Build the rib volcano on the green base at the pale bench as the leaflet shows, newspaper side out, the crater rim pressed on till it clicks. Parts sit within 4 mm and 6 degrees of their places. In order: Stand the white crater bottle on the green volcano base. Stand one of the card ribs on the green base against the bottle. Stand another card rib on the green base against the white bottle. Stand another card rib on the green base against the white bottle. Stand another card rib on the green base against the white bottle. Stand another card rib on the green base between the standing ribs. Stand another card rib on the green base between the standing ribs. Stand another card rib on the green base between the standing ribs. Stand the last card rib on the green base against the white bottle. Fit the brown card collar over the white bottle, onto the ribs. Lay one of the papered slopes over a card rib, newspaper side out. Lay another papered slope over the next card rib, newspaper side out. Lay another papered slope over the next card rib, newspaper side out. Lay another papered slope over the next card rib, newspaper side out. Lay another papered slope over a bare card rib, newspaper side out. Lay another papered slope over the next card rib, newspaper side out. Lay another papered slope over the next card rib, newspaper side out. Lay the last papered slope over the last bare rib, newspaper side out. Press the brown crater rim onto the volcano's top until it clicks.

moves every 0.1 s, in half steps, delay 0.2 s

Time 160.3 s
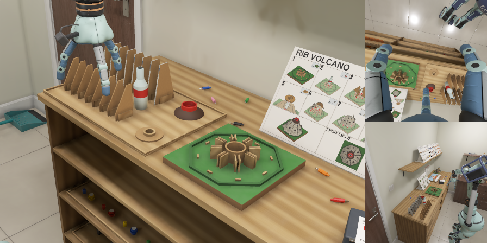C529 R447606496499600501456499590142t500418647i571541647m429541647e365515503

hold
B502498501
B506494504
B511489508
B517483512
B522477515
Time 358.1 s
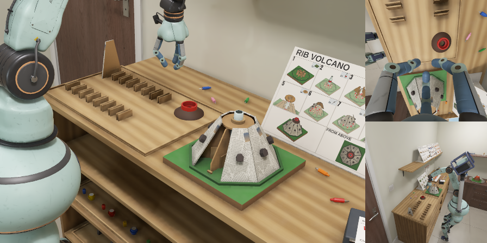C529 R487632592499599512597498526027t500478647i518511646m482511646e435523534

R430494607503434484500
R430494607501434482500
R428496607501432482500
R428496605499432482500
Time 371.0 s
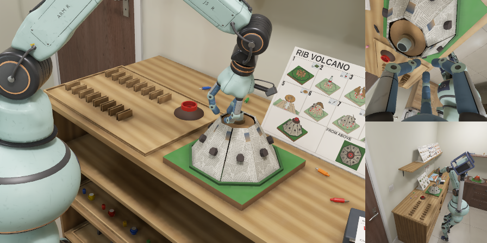C529 R528639517481595527429506429027t500479647i519511646m482511646e465535507

R495490516498498500500t500482499i515509500m485509500
R492484532498496498500t500478500i519511500m480511500
R486490555498492494500i515509500
R481500575497488492500t500492500
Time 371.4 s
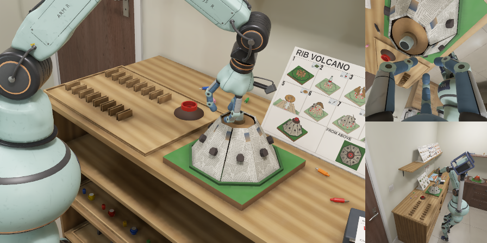C529 R527637520482595526431506428055t500463647i531518647m470518647e463534509

R477510593495484490500m497502500
R472518606493482489500
R470520616493482489500
R469524620495482490500
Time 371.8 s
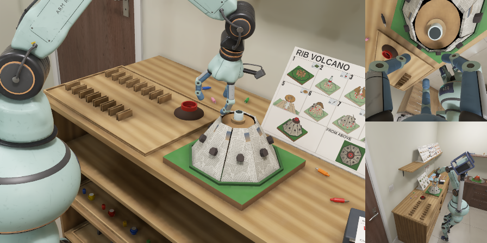C529 R522639540486597520440507421073t500455647i538522646m461522647e458531519

R469528622495480490500
R469530620493480489500
R469532620493482489500
R470534618493482491500
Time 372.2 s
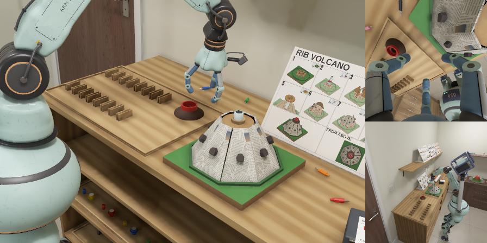C529 R516645566491599512453506412073t500455647i538522646m461522647e456533531

R470538618493480491500
R472544614493480491500
R475548604495484492500
R478552589496486494500
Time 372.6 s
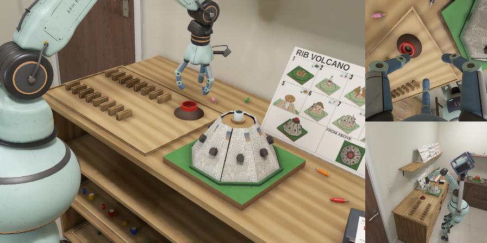C529 R509654592496600504467502406073t500455647i539522646m461522647e456541546

R481558565496490496500
R489558541498494498500
R495550520500496498500
R500540506
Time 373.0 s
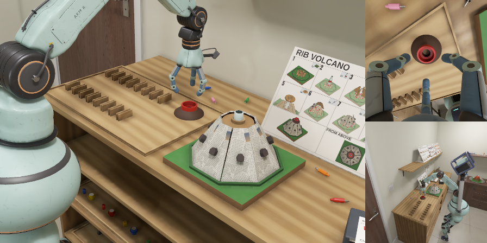C529 R505666607499600500475500403073t500455647i538522646m461522647e457551558

R500522500
hold
hold
R500500498
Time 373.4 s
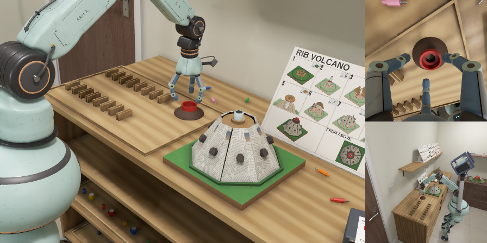C529 R505672608500600500476500403073t500455647i539522646m461522647e458554560

hold
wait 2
R503500490
R507500480498502502500
hold
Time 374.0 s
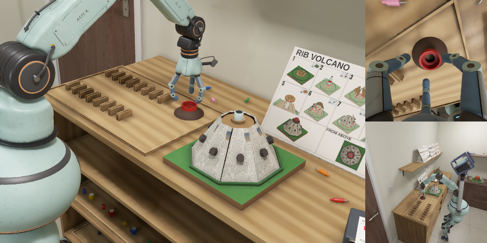C529 R506672607500600500476500403073t500455647i539522646m461522647e458554559

R502500496
hold
hold
hold
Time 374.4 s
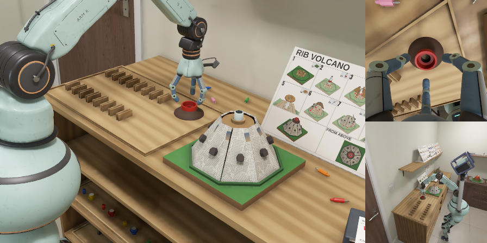C529 R506672605499600499475499403073t500455647i539522646m461522647e459554558

R500514500t500505500i496497500m504498500
R500528500500500502500
R502530500t500505500i496498500m504497500
R502526500t500505500i496498500m504497500
R500522500t500505500i496498500m504497500
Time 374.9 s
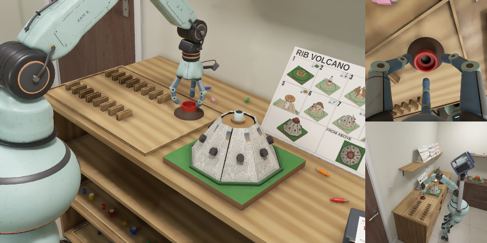C529 R506676605498600499475499403066t500459647i536520646m464521647e460557560

R498514500t500505500i496498500m505498500
R500506500t500505500i496498500m505498500
R500502500t500505500i496498500m505498500
Rt500505500i496498500m505497500
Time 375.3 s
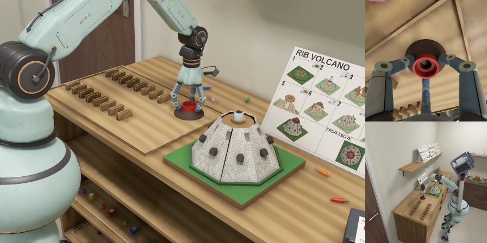C529 R506680605498600499475499403055t500465647i531518646m469518647e461559560

R500498500t500507498i492495498m509495497
R500486500t500522491i473484487m527484486
R500472500t500535481i459476472m541475471
R500454496t500538478i455474465m544473465
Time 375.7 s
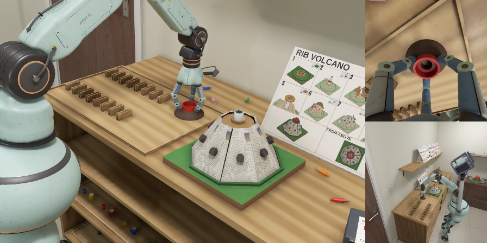C529 R507679605498600499475499403048t500469646i529516646m472517646e461558560

R503442492
R509426481
R516420465t500536480
R524416444i455474465
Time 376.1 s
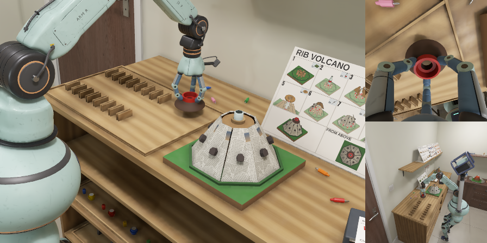C529 R507666603499600500475499403047t500471645i529517646m473518646e458550556

R531418426
R538428412500500500500
R541438405
R543448399
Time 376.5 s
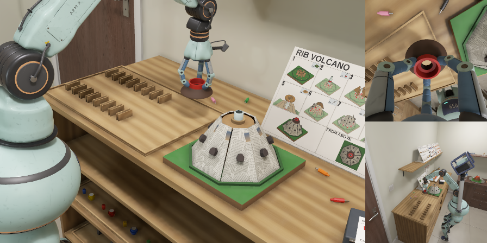C529 R514648588499600500475500403047t500471645i529517646m473518646e455539544

R545454397
R545462395
R546464393
R546466393
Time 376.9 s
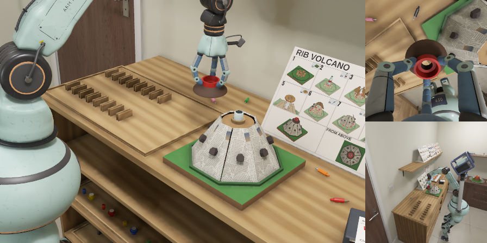C529 R524638565499600501475500403047t500471645i529517646m473518646e455533532

R545468397500500498500
R543474403t500535480i454475465
R541480409
R534490422
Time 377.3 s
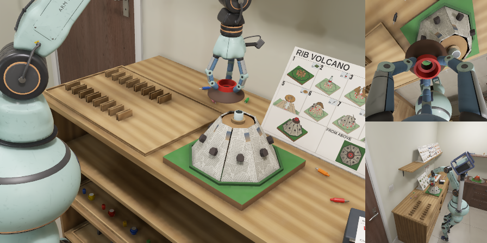C529 R533631542499600502475502403047t500471645i529517646m473518646e457531523

R526500440
R514516465
R505526486
R502518498
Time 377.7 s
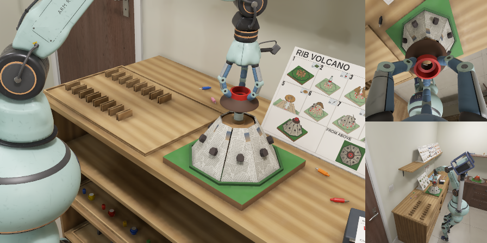C529 R539631529499600502475501403047t500471645i528517646m473518646e461533518

R500508500
hold
hold
hold
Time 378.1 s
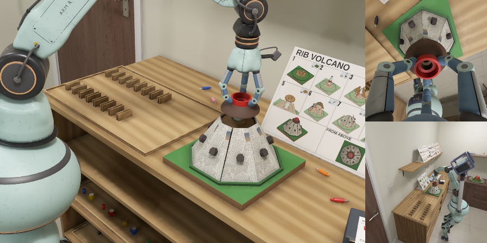C529 R539634528499600501475501403047t500471645i528517646m473518646e461534518

R500502502498500500500
R500506504494500500500
R500508506492500499500
R497508508492500499500
R498508506
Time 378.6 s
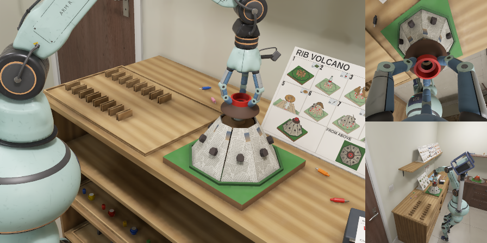C529 R539634528499600498475498403047t500471645i528517646m473518646e462534519

R500508502
R500508500
R500510500t500535481i454476464m543471465
R500510500
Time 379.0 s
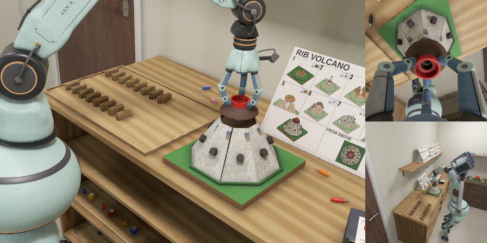C529 R539636529500600496475496403047t500471645i528517646m473518646e462535520

R500512500
R500512500
R500512500
R500510500
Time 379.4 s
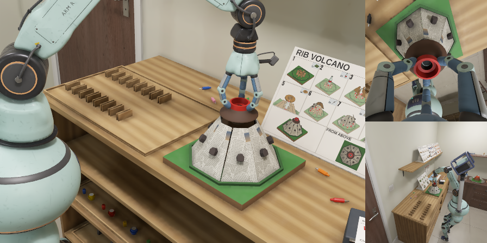C529 R539639529500600496475496403047t500471645i528518646m472517646e463535520

R500510500
R500512500
R500512500
R500500500
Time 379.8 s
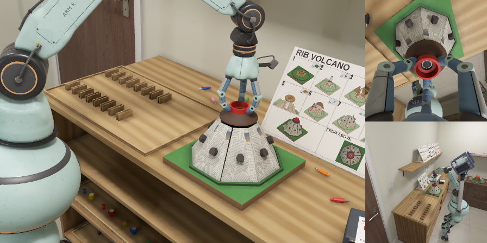C529 R539641529500600496475496403047t500471645i528518646m472517646e464536520

Rm544473466
hold
hold
hold
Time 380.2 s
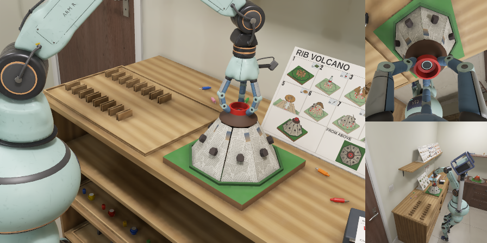C529 R539641529499600496475496403047t500471645i528518646m472517646e464536520

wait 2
R500504500
R500508500
R502512500
R502516500
R500518500
R500522500t500536480i456473467
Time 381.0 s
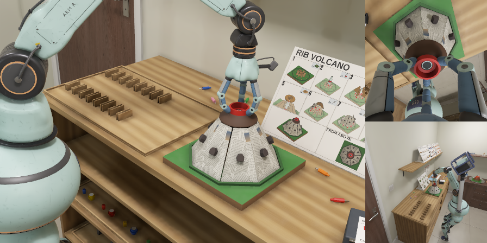C529 R539642529499600496475496403047t500471645i528518646m472517646e464537520

R502524500
R502526500
hold
hold
R502520500t500520492i474485488m526484488
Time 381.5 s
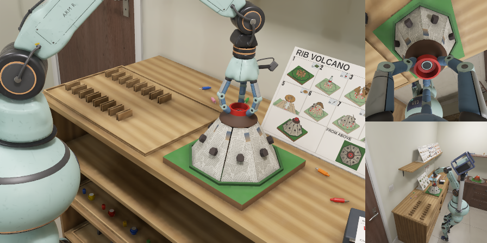C529 R539642529499600495474495403047t500471645i528517646m473518646e465537521

R502516500t500501500i499500500m501500500
R500512500t500498500i502501500m498501500
R500508500t500496500i503502500m497501500
R500504500t500488500i508504500m492504500
R500498500t500476501i518509500m481509500
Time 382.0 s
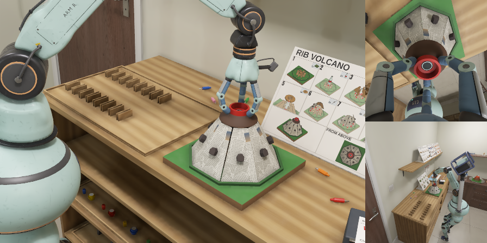C529 R539642529499600496475496403053t500468645i531519646m470519646e464537521

R500482500t500477500i514507500m484508500
R500464500t500489500m491504500
R496444498t500499500i502501500
R488434495
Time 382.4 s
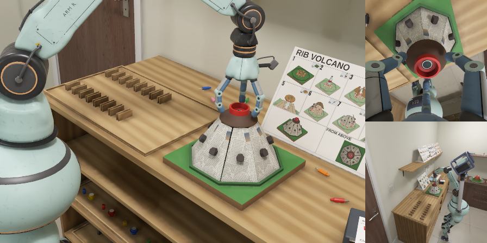C529 R539638529500600496475496403091t500445646i545527646m454527646e463535520

R471430490
R453432485
R447442482
R451454483
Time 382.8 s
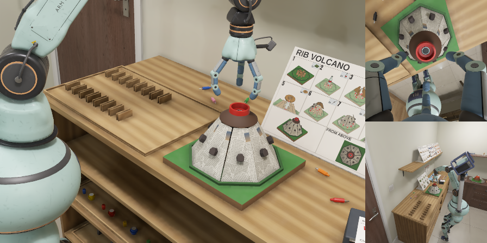C529 R533623527500600496475496403090t500447646i546527646m454527646e453527518

R463466487
R474478492
R488490497
R496498498
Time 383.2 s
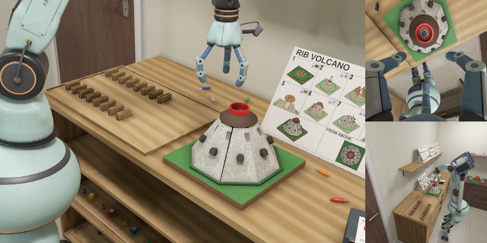C529 R525616525500600496475496403090t500447646i546527647m454527646e445522516

R500500500
hold
hold
hold
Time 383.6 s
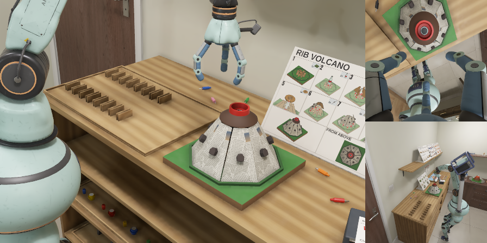C529 R524615524500600496475496403090t500447646i546527647m454527646e443522516

hold
hold
hold
hold
